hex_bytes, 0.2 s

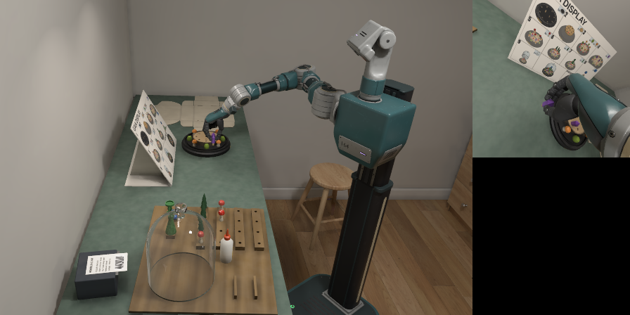R -52 810 1625, 1 100 0, -100 1 10, 10, tips 16 34 124, 24 58 125, 6 61 125, -10 42 58, -22 41 53. Base. Camera 965, 3 49 87, 100 -6 0

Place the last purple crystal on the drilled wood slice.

52D8788278017F6914FFF80080080080080080080080080080280B7E8800800800800800800
